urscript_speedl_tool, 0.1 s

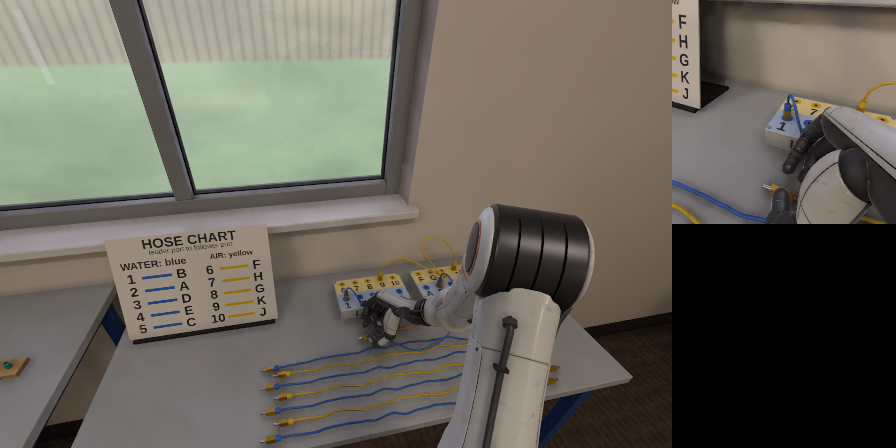R 89 755 561, -52 85 -13, -25 0 97, 9, tips 24 44 155, 25 89 156, 9 61 105, -14 57 94, -30 56 85. Base. Camera 775, 0 56 83, 100 0 0

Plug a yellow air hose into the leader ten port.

speedl(in_tool([-0.119, -0.011, -0.082, 0.00, 0.00, 0.00]), a=5)
rq_move(237)
set_thumb([0.000, 0.000, 0.000])
set_index([0.000, 0.000, 0.000])
set_middle([0.000, 0.000, 0.000])
set_ring([0.000, 0.000, 0.000])
set_little([0.000, 0.000, 0.000])
set_base([0.000, 0.000, 0.00])
